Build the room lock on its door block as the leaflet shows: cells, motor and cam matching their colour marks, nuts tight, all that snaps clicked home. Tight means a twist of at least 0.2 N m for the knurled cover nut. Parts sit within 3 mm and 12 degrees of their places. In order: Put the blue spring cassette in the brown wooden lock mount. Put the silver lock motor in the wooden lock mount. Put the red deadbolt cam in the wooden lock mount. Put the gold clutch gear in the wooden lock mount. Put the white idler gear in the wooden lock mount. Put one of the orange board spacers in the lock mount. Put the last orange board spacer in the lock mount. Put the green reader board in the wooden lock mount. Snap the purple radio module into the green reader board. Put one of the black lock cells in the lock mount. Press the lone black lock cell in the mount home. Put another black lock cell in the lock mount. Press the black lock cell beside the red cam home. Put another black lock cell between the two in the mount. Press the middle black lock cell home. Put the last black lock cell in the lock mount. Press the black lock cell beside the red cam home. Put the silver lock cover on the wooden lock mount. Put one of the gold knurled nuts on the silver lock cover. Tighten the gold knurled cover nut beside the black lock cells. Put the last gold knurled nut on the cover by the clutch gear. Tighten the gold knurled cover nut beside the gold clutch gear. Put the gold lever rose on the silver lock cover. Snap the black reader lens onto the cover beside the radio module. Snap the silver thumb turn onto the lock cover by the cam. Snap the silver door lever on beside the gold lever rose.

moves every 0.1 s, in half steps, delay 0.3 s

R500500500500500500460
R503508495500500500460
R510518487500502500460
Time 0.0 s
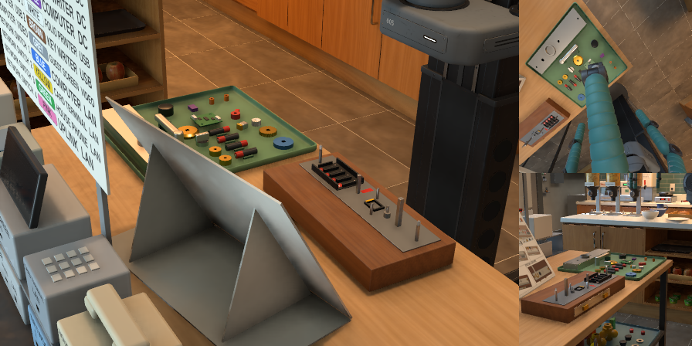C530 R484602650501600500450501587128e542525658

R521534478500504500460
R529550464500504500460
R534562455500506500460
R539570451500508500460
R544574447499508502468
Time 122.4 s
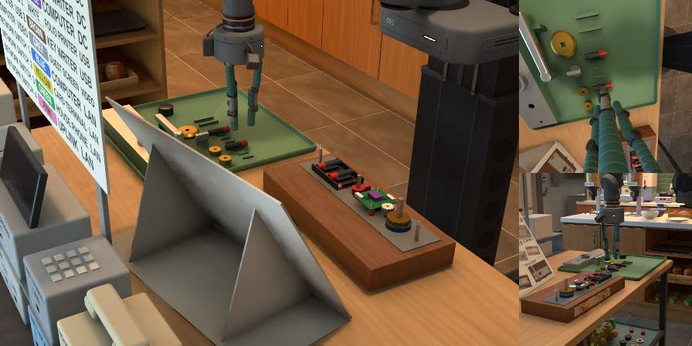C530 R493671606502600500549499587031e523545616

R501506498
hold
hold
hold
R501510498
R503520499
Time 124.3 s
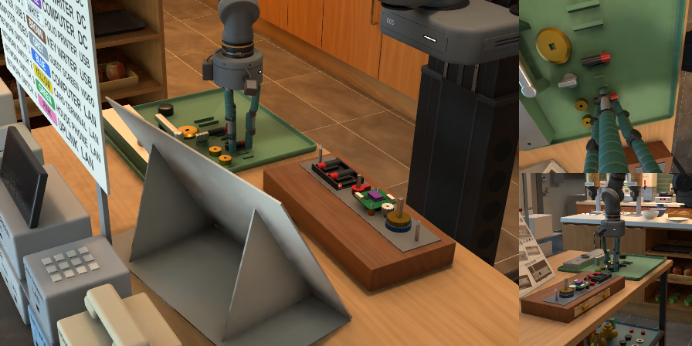C530 R492682607500600500550500587027e516555615

hold
hold
R500492500
R500478500
R503458499500484500500
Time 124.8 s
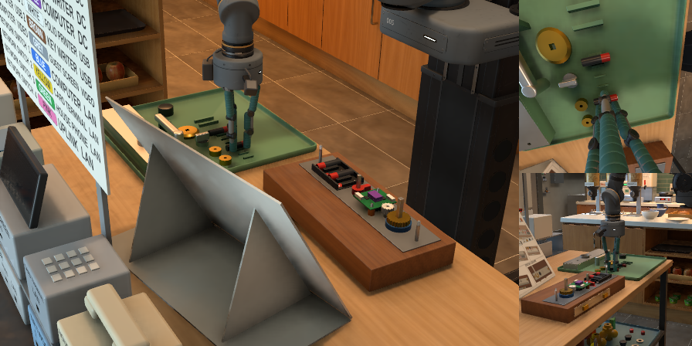C530 R492682607500600500550500587022e516555615

R505436496502456501500
R512426488503432499500
R521430480501416498500
R528440473501406498500
R537452466501404498500
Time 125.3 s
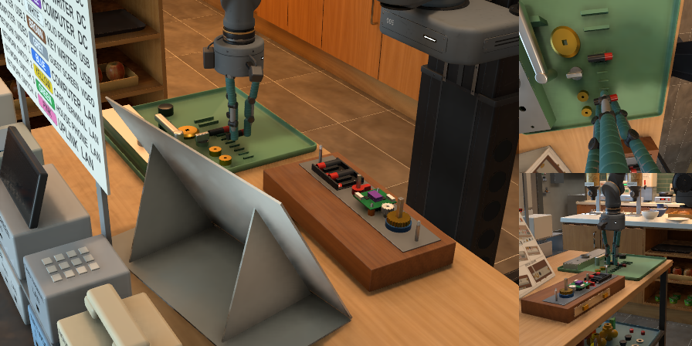C530 R493673606499600500536501593021e521548616

R540464461501404498500
R542474458501404498500
R544484459501406498500
R542490458501404498500
R545494457501402498500
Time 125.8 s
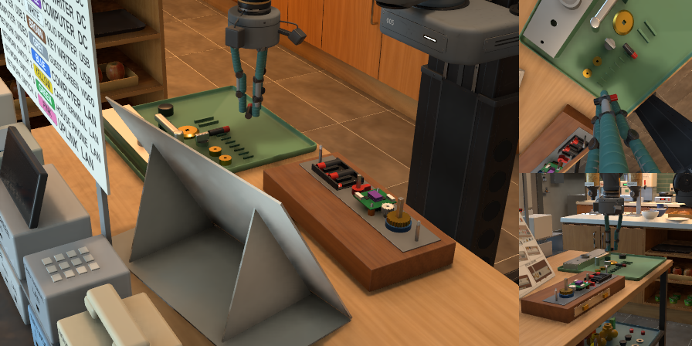C530 R501658599499600500451500587021e533536615

R546496456501404498500
R547500454498404499500
R547500454498404499500
R549500450500406500500
R556502447501406498500e533504466
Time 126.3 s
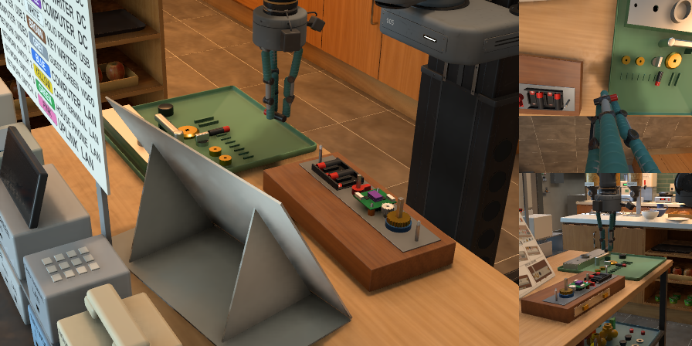C530 R513655587500600501401499513021e541534610

R561508443501412498500
R566514435500426500500
R560524441498450499500
R546536456498478499500
R527538475
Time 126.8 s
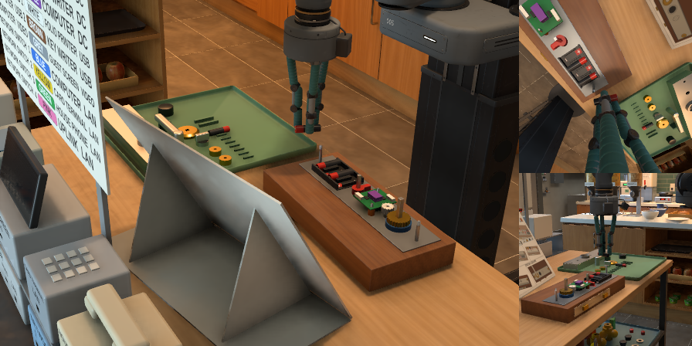C530 R528656573500600501428501431021e549534601

R512532488
R501520498
R499510502
hold
hold
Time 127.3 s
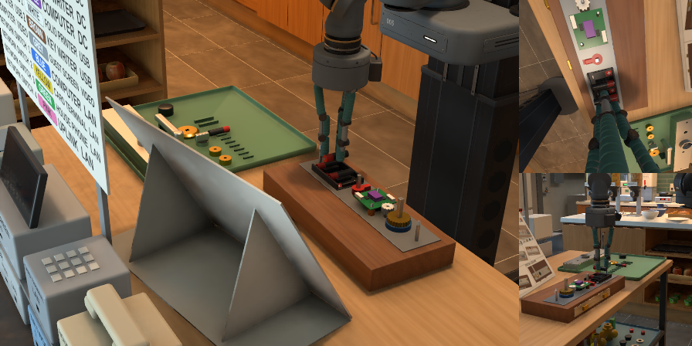C530 R539664563500600500446500416021e553540590

hold
hold
R498510499
R498518499500498500500
R498516499
R500510500
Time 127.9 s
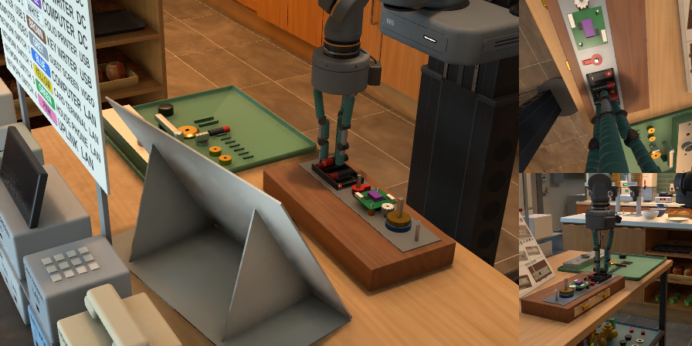C530 R539666563500600500445500416021e552540589

R500506500
hold
hold
R500504500500500500510
R500504500500500500504
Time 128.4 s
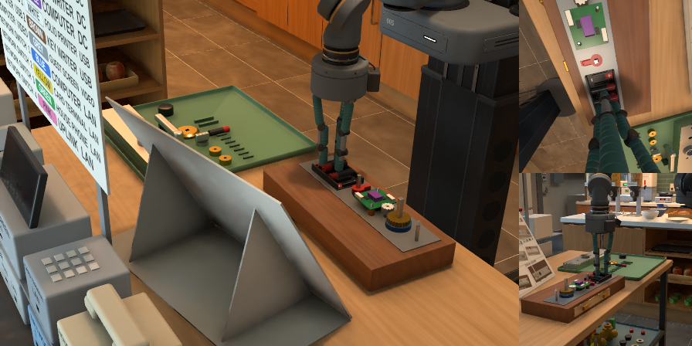C530 R538668563500600500446500416021e551542587

hold
hold
R501498503
R501488503
R495482509
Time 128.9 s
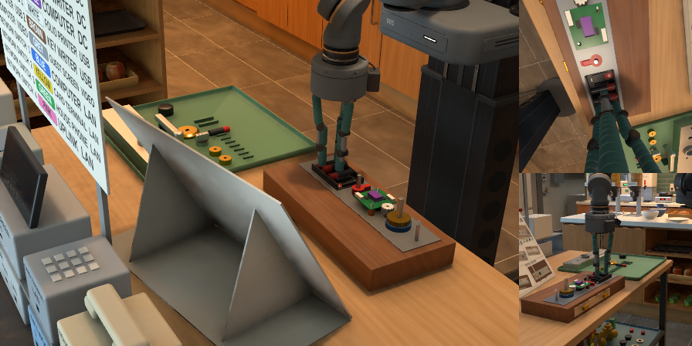C530 R538668563500600500446500416025e551542588

R490488520
R489504522
R494518510
R499522502
R500518500
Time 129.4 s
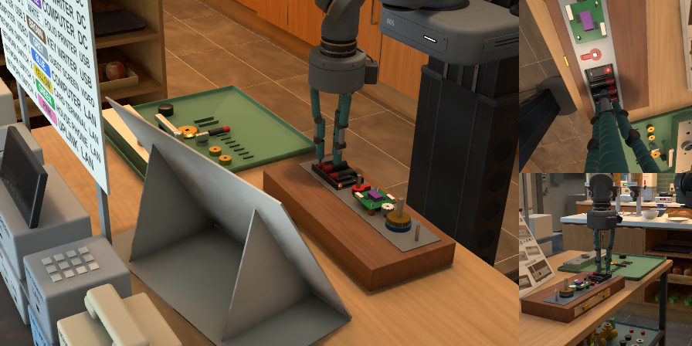C530 R537666566500600500446500416026e551540590

R499510502
R499500502
R500496500
R500496500
hold
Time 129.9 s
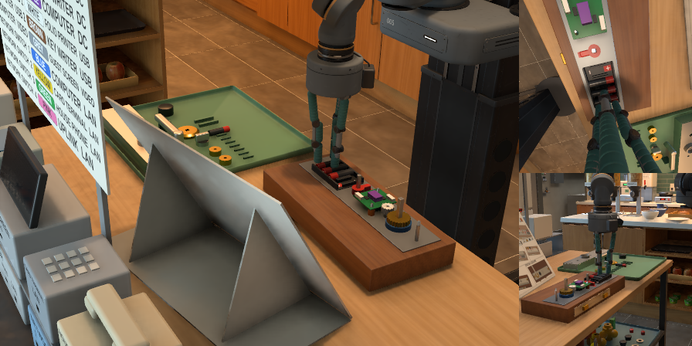C530 R537668566500600499446500416025e549542590

hold
hold
R500484500500500500505
R499468502
R486460515
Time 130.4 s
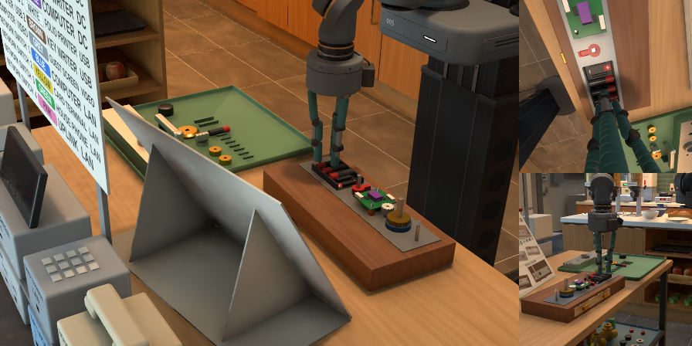C530 R536668566500600500446500416026e549541590

R471458532
R452466551
R440476567
R433488574
R432494576502498501500
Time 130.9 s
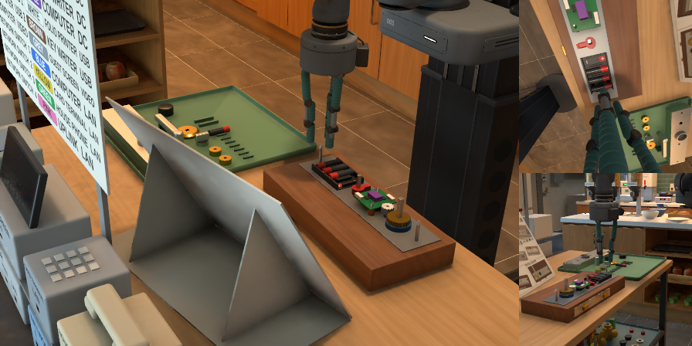C530 R532659571500600500446500416031e550536598

R430498576
R431500575502498501500
R431500575
R432500576500498500500
R432502576
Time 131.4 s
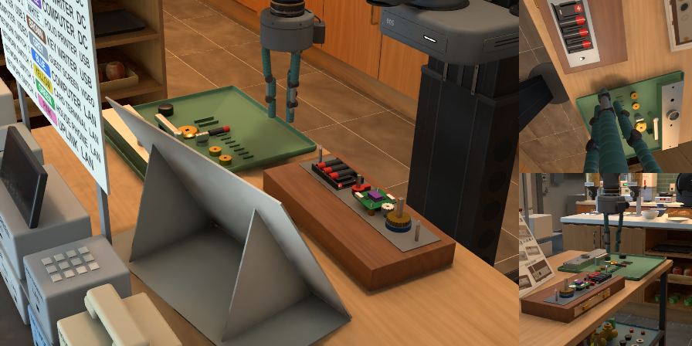C530 R514656591500600500447500415031e540533613

R431504578502498501500
R433514574502498501500
R437526569
R442544563
R451560552502498501500
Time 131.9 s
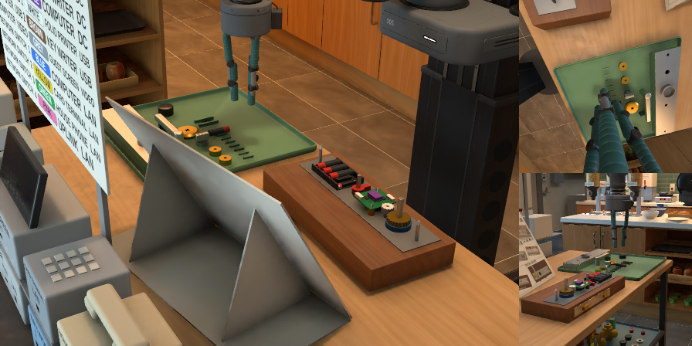C530 R494657612500600500449500414031e527535628

R467566534
R481562519
R493548507
R499530502
R500516500499500502500
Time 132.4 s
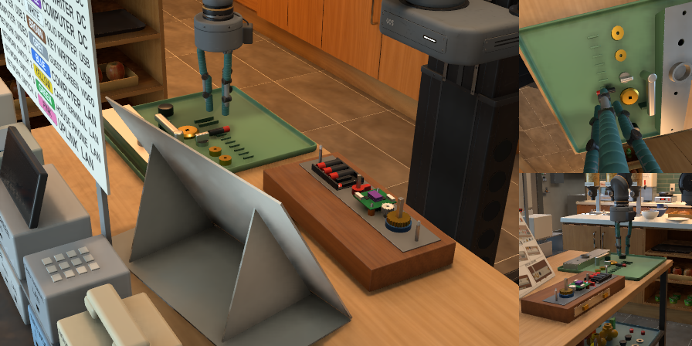C530 R482671626501600500450501413031e511545636

hold
hold
hold
hold
R500510496
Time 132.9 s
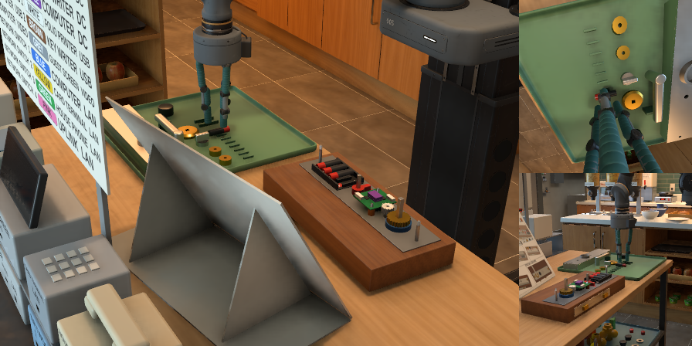C530 R481677627500600500450500413031e506551636

R500520493500502500500
R500524493
R499520497
R500512500
hold
R500502500
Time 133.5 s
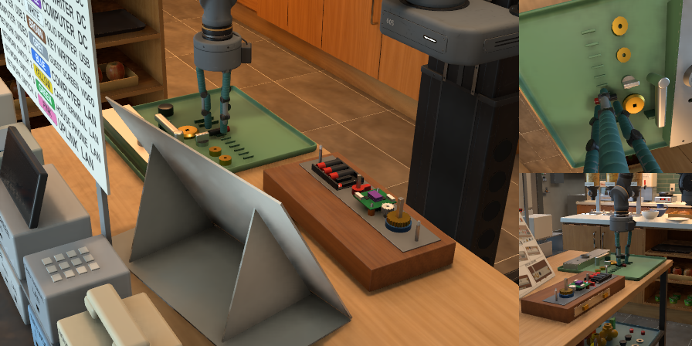C530 R481681626500600500449500414031e505553634

R500502500
hold
hold
R500502500500500500481
hold
hold
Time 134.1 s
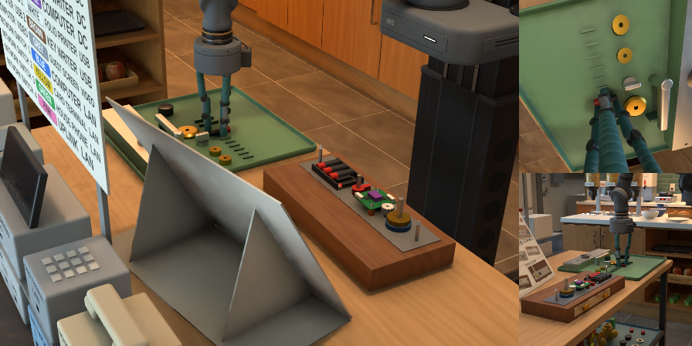C530 R481682626500600500449500414031e504554634

hold
hold
hold
hold
hold
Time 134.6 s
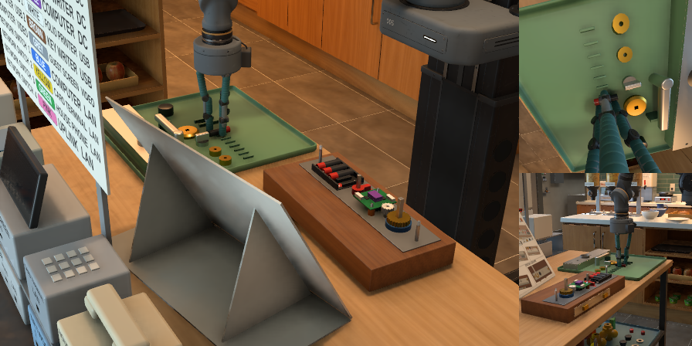C530 R481682626500600500449500414023e504555634

R501492498
R501476498
R502454497500506500500
R506434494500520500500
R515422483500540500500
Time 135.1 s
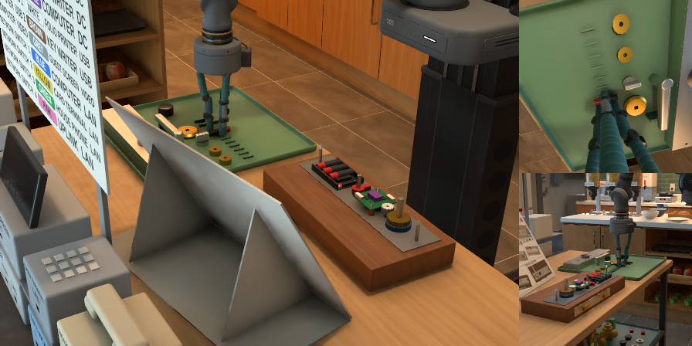C530 R481682626500600500449500414021e504554634

R529418468501562498500
R542426451501580498500
R553446436499590497500e566464454
R558466428498596499500
R562484426501598498500
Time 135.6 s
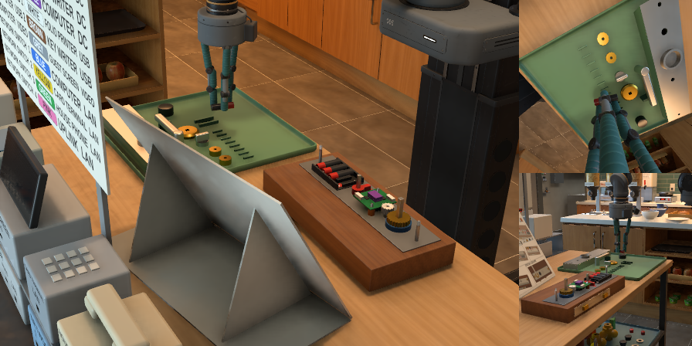C530 R484664622499600500426499433021e516541634

R561492427501598498500
R558498432498596499500
R557500430498598499500
R557500430498600499500
R557500430500598500500
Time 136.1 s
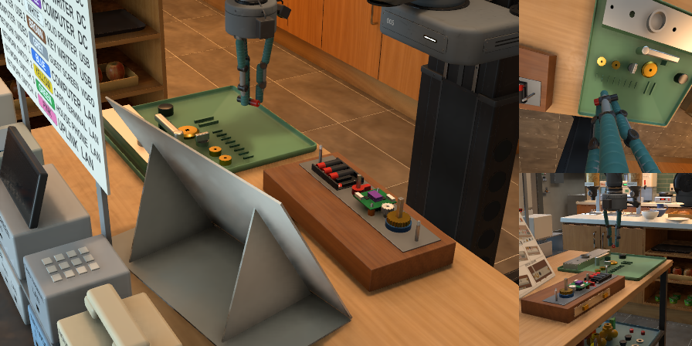C530 R500655603500600500401500516021e533534620

R560500429500598500500
R560500429497596501500
R562500426497596501500
R564500422498596499500
R566502419500590500500
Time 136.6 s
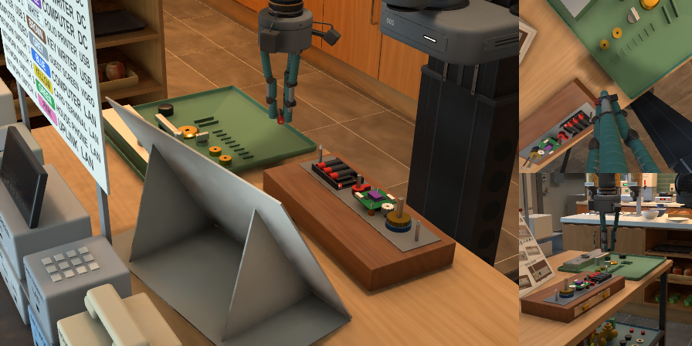C530 R517655584500600501455500589021e545535606

R568506420500578500500
R566512423497560501500
R556524431497540501500
R543536449498518499500
R527540467
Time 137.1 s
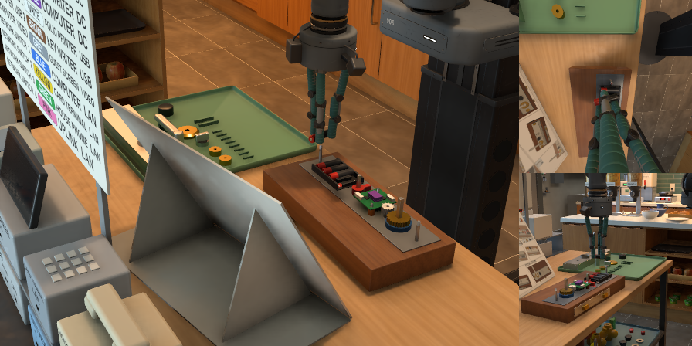C530 R535656563500600501538499593021e560537592

R510534487
R501520498
R499508502
R499502502
hold
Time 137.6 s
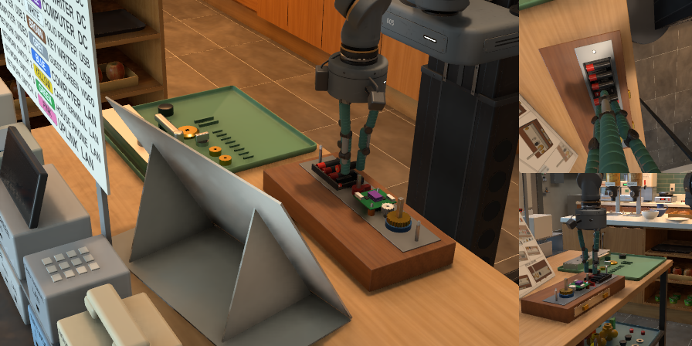C530 R545664551500600500554500584021e564544581

hold
hold
R500510500
R502518501
R502518501
R502512501
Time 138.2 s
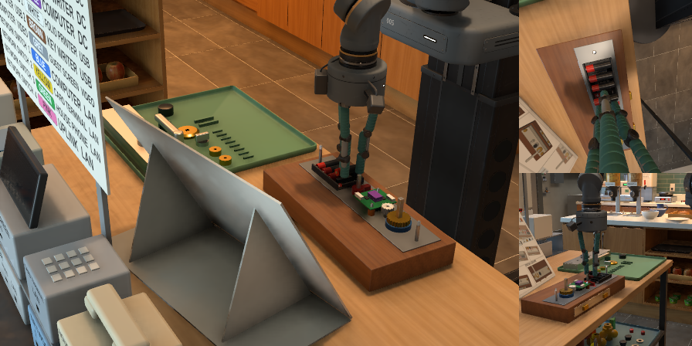C530 R545665551500600500554500584021e564544581

hold
R500504500
hold
hold
R500504500500502500510
